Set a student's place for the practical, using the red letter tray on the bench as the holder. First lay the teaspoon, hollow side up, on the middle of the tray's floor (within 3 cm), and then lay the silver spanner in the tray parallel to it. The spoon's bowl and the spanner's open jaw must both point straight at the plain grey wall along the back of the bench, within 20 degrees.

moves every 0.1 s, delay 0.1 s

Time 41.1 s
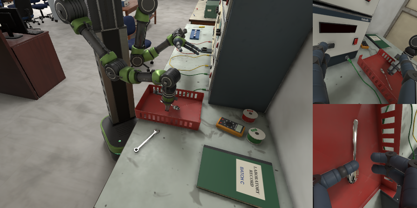C541 R519657441518581556526441576020t500481629i512518631m488518631e440625468 L550609501547518413418472450126t500575645i512426647m488426647e463643549

R476495504454501495500
R478497503461501496500
R482497502470501497500
R488498501480501498500
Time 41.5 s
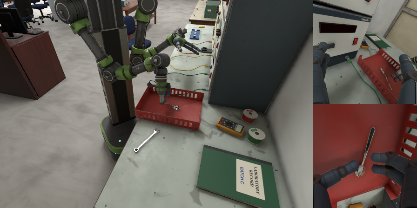C541 R512656441524597506525487596020t500481629i512518631m488518631e429635482 L550609502547518413418472450126t500575645i512426647m488426647e463643549

R493499501
hold
hold
hold
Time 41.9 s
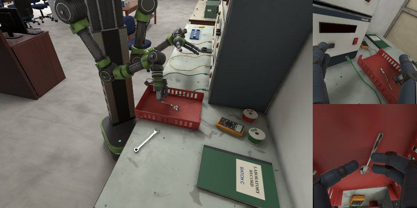C541 R510656441525597497526496597020t500481629i512518631m488518631e426637484 L550609501547518413418472450126t500575645i512426647m488426647e463643549

R500504501498498497500
R502509501495496494500
R505516502491494490500
R506519503490494488500
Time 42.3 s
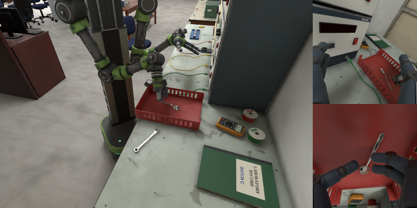C541 R512659441532594493521500598020t500481629i512518631m488518631e422639486 L550609501547518413418472450126t500575645i512426647m488426647e463643549

R505517506493499491500
R504512508498505496500
R502505510505512504500
R500499511511518510500
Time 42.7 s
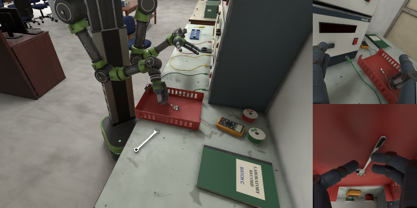C541 R513664443534593490527501596020t500481629i512518631m488518631e419640488 L550609501547518413418472450126t500575645i512426647m488426647e463643549

R498496512514522514500
R497496513514523516500
R497501511511519514500
R497506508508514511500 L498499501
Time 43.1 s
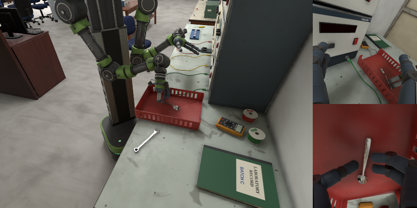C541 R512663447517599497550494586020t500481629i512518631m488518631e432635486 L550609501547518413418472450126t500575645i512426647m488426647e463643549

R498511505
R498514502
R498513501
R499511500
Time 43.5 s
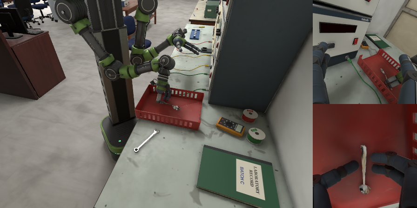C541 R512667448513599499554494584020t500481629i512518631m488518631e434633485 L550609502547518413418472450126t500575645i512426647m488426647e462643549

R499507500
Rt500499501
hold
Rt500498503
R499503501
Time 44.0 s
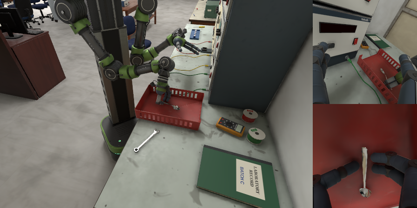C541 R512668448513599499554494584019t500483628i512518631m488518631e434633485 L550609502547518413418472450126t500575645i512426647m488426647e462643549

Rt500497503
Rt500503502i500495500m500495500
R499502501
Ri500495500m500495500
Rt500503501i500495500m500495500
Rt500503501i500495500m500495500
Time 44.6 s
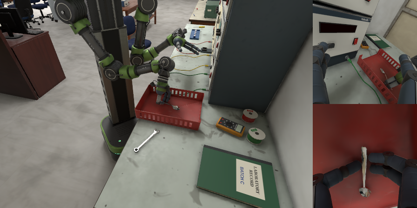C541 R512668448513599499554494584009t500487628i512513631m488513631e434633485 L550609501547518413418472450126t500575645i512426647m488426647e463643549

Rt500503501i500495500m500495500
R499501501t500503501i500495500m500495500
R499501501t500499501i500498500m500495500
Rt500499501m500500499
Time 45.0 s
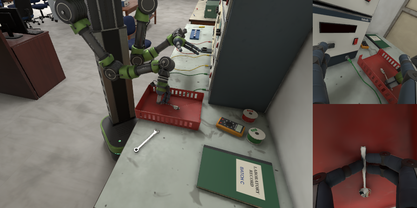C541 R512668448513599499554494584001t500490629i512509631m488508631e434633485 L550609502547518413418472450126t500575645i512426647m488426647e463643549

Rt500501499i500498498m500499498
R499500501t500502499
R499496501t500503499m500498499
R499492501
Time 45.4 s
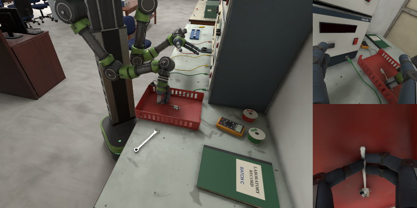C541 R512668448513599499554494584001t500490628i512508630m488507630e434634485 L550609502547518413418472450126t500575645i512426647m488426647e463643549

R499488500i500498499
R498489500i500498499
R499492500t500503499i500497500m500498499
Rt500503498
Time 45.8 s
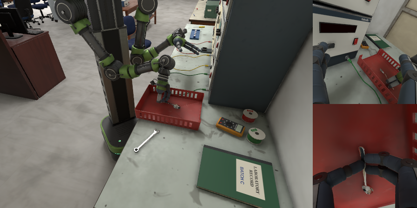C541 R512665448513599499554493584000t500491628i512507629m488507630e434633485 L550609502547518413418472450126t500575645i512426647m488426647e463643549

hold
Rt500504498m500497499
hold
R498499500499500500500
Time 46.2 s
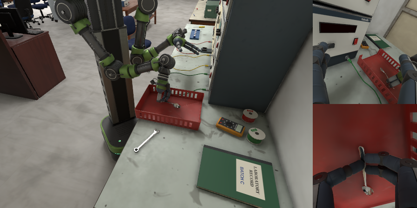C541 R512665448513599499554494584000t500491629i512507630m488506630e435633485 L550609502547518413418472450126t500575645i512426647m488426647e463643549

R498498496496498501500
R498497491492495503500
R499497484488491505500
R499497479484488507500
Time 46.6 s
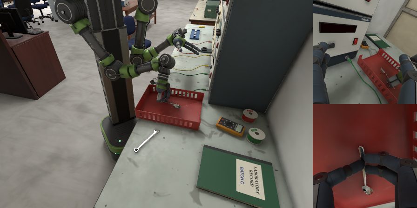C541 R512664445510599493550501586000t500491629i512507630m488506630e435633485 L550609502547518413418472450126t500575645i512426647m488426647e462643549

R499498477483487508500
R499500479483487508500
R498503483486489507500
R498505487489491505500
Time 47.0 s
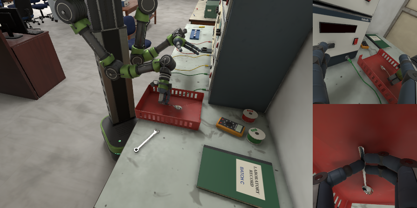C541 R512664438504597477538520591000t500491629i512507630m488506630e434633486 L550609502547518413418472450126t500575645i512426647m488426647e463643549

R498506491493495503500
R498507494495497502500
hold
R499503499
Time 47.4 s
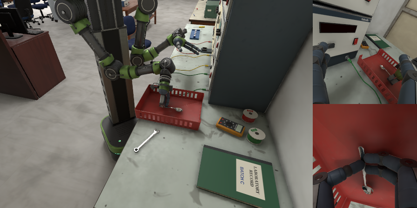C541 R511667435501595469531529591000t500491629i512507630m488506630e433634487 L550609502547518413418472450126t500575645i512426647m488426647e462643549

hold
hold
hold
Rt500503498i500499500m500498499
Rt500501499m500499500
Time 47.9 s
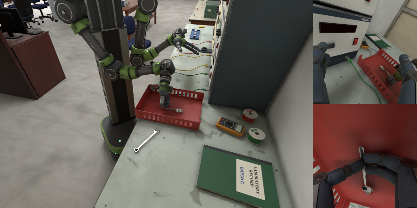C541 R512667435501595469531529591000t500491629i512507630m488506630e433634487 L550609502547518413418472450126t500575645i512426647m488426647e463643549

Rt500499500i500501500m500501500
Rt500498500i500502500m500502500
Rt500496500i500504500m500504500
Rt500493500i500507500m500508500
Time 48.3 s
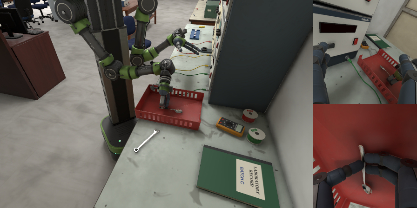C541 R512667435501595469531529591002t500489629i512509630m488508630e433634487 L550609502547518413418472450126t500575645i512426647m488426647e463643549

Rt500490500i500511500m500512500
hold
Ri500507500
Ri500505501
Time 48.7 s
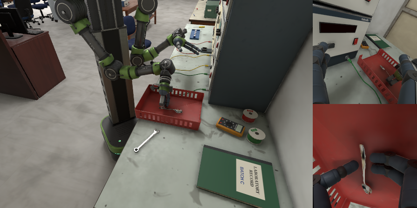C541 R512667435502595469531529591022t500480629i512518630m488519630e433634487 L550609502547518413418472450126t500575645i512426647m488426647e462643549

Ri500504501
Ri500504501
Ri500503501
hold
Ri500502501
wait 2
R499499501 L499498500
R499495501i500501501e500496500 L499495500e500496500
R499490501e500490500 L499489501e500490500
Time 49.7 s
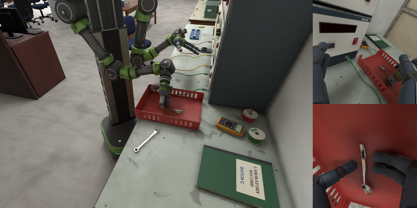C541 R512666435501595469531529591025t500479629i512521631m488520630e433634487 L550608501547518413418472450126t500575645i512426647m488426647e463643549

R499483500i500500501e500483500 L498483501e500483500
R498477500i500499500e500478500 L498477501e500478500
R498471500e500475500 L498471500e502475500
R498468500e501473500 L498467500e503474501
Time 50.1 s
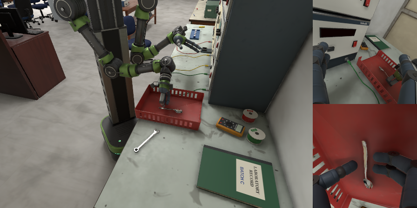C541 R511660435501595469531529591025t500479629i512521631m488520630e433628487 L550601502547518413418472450126t500575645i512426647m488426647e463637549

R499468500i500499499e501472500 L499467500e503474501
R499470500e501472500 L499470501e502473500
R499472500e500472500 L499472501e500473500
R499472501e500473500 L498473501e500473500
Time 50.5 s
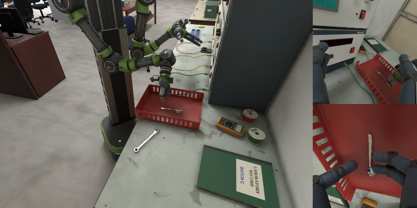C541 R511649435501595469531529591024t500479629i512520630m488520630e433618487 L550591502547518413418472450126t500575645i512426647m488426647e464628549

R499473501e500474500 L498474500e499473500
R499473501e500474500 L498473500e500474500
R499474500e500474500 L498473500e500474500
R499473500e500474500 L499472501e501474500
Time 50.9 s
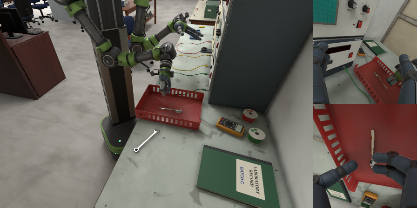C541 R512640435502595469531529591024t500479629i512520630m488520630e433609487 L550582502547518413418472450126t500575645i512426647m488426647e464619549

R499473500e500473500 L499473501e500474500
R498472500e500473500 L499472501e500473500
R498472500e500473500 L498472500e500473500
R498474500e500473500 L498473500e499473500
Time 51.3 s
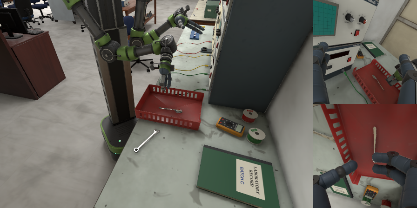C541 R512632435502595469531529591024t500479629i512520630m488520630e433600487 L550574502547518413418472450126t500575645i512426647m488426647e464610549

R499473501e500473500 L498473500e500473500
R499473501e500473500 L498473501e500473500
R499472501e500473500 L498473501e500473500
R499473500e500473500 L498473501e500473500
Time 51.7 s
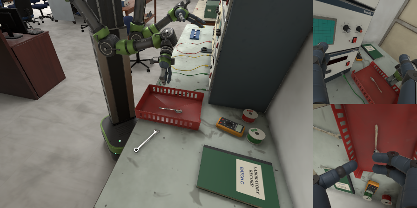C541 R512622435501595469531529591024t500479629i512520630m488520630e433591487 L550564502547518413418472450126t500575645i512426647m488426647e464601549

R498473500e500473500 L498473500e500473500
R498473500e500473500 L498473500e500473500
R498474500e500473500 L498474500e499473500
R499478501e499474500 L499478501e497473500
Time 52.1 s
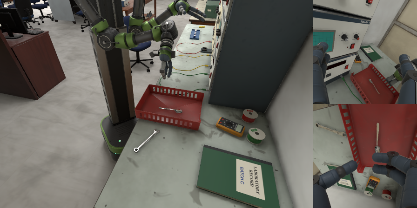C541 R511615435501595469531529591024t500479629i512520630m488520630e433582487 L550557501547518413418472450126t500575645i512426647m488426647e463592549

R499484501e499479500 L499483501e497477500
R499490501 Le498486500
hold
R498498500 L498498500
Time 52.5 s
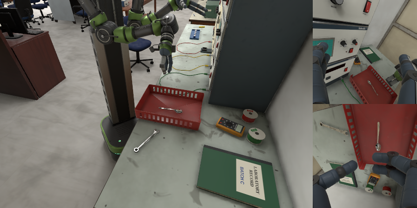C541 R512610435501595469531529591024t500479629i512520630m488520630e433577487 L550552502547518413418472450126t500575645i512426647m488426647e462586549

hold
hold
hold
R496503496501497499500
R494508489503493498500
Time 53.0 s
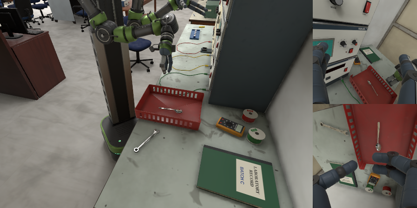C541 R511610435502595469530529591024t500479629i512520630m488520630e433577487 L550551501547518413418472450126t500575645i512426647m488426647e462586549

R489517478504487496500
R486525469505482494500
R481534460505476493500
R479540453504473493500
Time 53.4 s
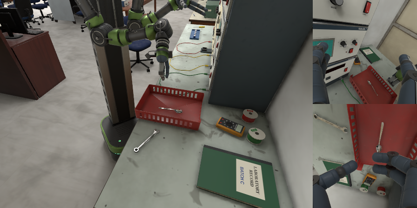C541 R508618425512596476514523596024t500479629i512520630m488520630e423581485 L550551501547518413418472450126t500575645i512426647m488426647e462586549

R479544450501471496500
R479545448497470499500
R480546448493470503500
R480546448489470507500
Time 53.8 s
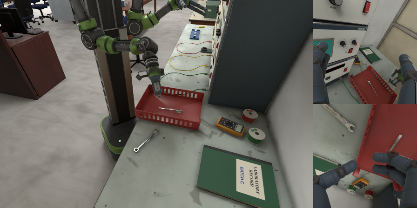C541 R501635406521596480477524594024t500479629i512520630m488520630e414584482 L550551501547518413418472450126t500575645i512426647m488426647e463586549

R481547450487471511500
R482546451485472515500
R484542455484475518500
R486536461485478518500
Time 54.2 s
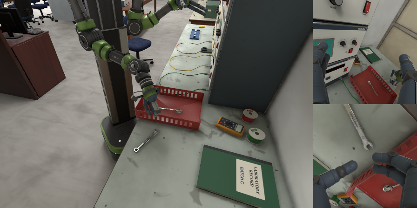C541 R495650390511595470445531577024t500479629i512520630m488520630e414582476 L550551501547518413418472450126t500575645i512426647m488426647e463586549

R489528470488483516500
R492519480491488512500
R495510489495493507500
hold
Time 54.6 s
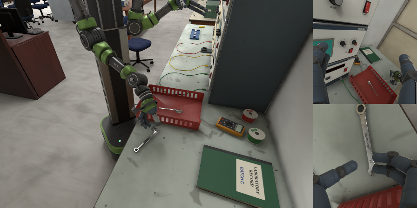C541 R493657382504592462431530566024t500479629i512520630m488520630e418580470 L550551501547518413418472450126t500575645i512426647m488426647e462586549

R499500499
hold
hold
R499507500503500500500
R500515500506500500500
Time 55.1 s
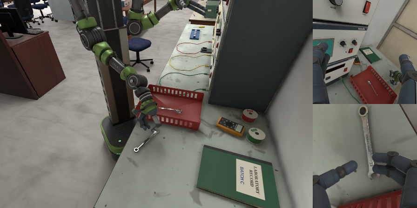C541 R493657382504593463430529566024t500479629i512520630m488520630e419579469 L550551501547518413418472450126t500575645i512426647m488426647e462586549

R500524500510499501500
R501527500512499501500
R500524500511499501500
R500517500508500500500
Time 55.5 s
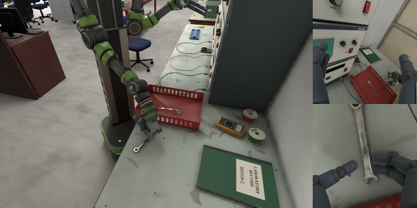C541 R493667382503597475429519568024t500479629i512520630m488520630e425574462 L550551501547518413418472450126t500575645i512426647m488426647e462586549

R499511501505500500500
R499506501503500500500
R498503501
R498502501501500500500
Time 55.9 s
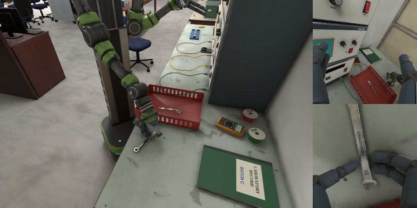C541 R493669382503598479429517569024t500479629i512520630m488519629e428571458 L550551502547518413418472450126t500575645i512426647m488426647e462586549

Rm500502502
hold
Rm500502503
Rm500502503
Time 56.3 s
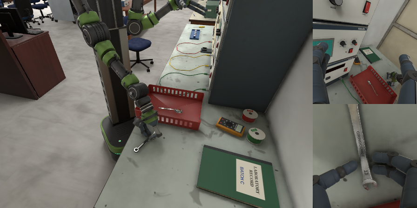C541 R493669382502598479429516569024t500479629i512520630m488519629e428570458 L550551502547518413418472450126t500575645i512426647m488426647e462586549

Rt500504500i500495500m500497502
hold
Rt500504500
Rt500504500i500495500m500497501
Rt500504500i500495500m500497501
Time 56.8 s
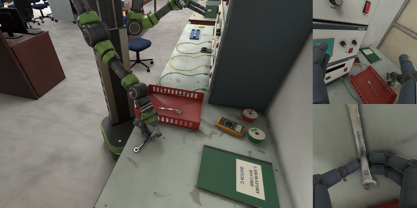C541 R493669382502598479429516569014t500484629i512515630m488515629e428570458 L550551501547518413418472450126t500575645i512426647m488426647e463586549

Rt500504500i500495500
Rt500504501i500495500m500497502
Rt500504500i500495500m500497502
Rt500504500i500495500
